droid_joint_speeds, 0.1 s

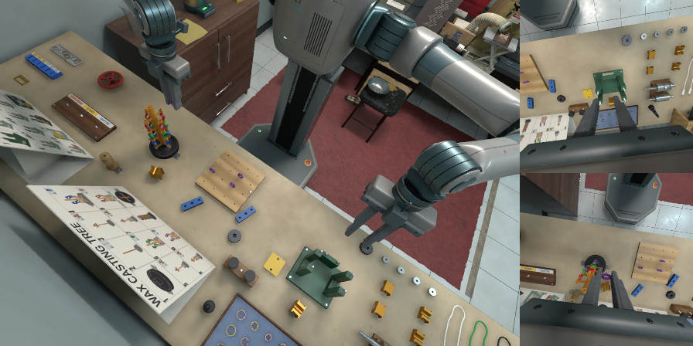R joints 103 41 -95 113 -82 88 -108, 571 -183 1085, 4 0 -100, 0 100 0, 21. L joints 107 70 -96 108 -91 86 -143, 605 454 1121, 26 0 -97, 0 100 0, 35. Torso joints 758. Base. Camera 906 287 1696, -44 -18 -88, -58 81 12

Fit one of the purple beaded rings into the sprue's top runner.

[-0.05, 0.03, -0.07, -0.22, -0.07, -0.06, -0.26, 1.00, 0.00, 0.00, 0.00, -0.01, 0.01, 0.00, -0.01, 0.73, -0.004, 0.000, 0.000, 0.00]
